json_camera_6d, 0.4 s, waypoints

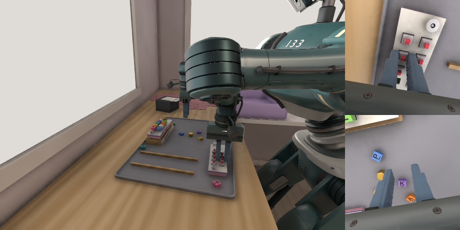R 65 -5 911, 0 94 33, 23 -32 92, 28. L 168 143 654, 0 94 33, -97 -7 22, 14. Base. Camera 390, 0 -94 -33
{"right": {"position": [0.065, -0.005, 0.911], "rotation": [-0.974, -0.072, 0.215, 0.227, -0.322, 0.919], "gripper": 0.028}, "left": {"position": [0.168, 0.143, 0.654], "rotation": [-0.234, 0.321, -0.918, -0.972, -0.073, 0.222], "gripper": 0.014}, "base": [0.000, 0.000, 0.000]}

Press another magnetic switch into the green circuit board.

{"right": {"position": [0.065, -0.006, 0.910], "rotation": [-0.973, -0.065, 0.220, 0.230, -0.320, 0.919], "gripper": 0.028}, "left": {"position": [0.168, 0.128, 0.650], "rotation": [-0.243, 0.319, -0.916, -0.970, -0.074, 0.232], "gripper": 0.028}, "base": [-0.001, 0.000, 0.000]}
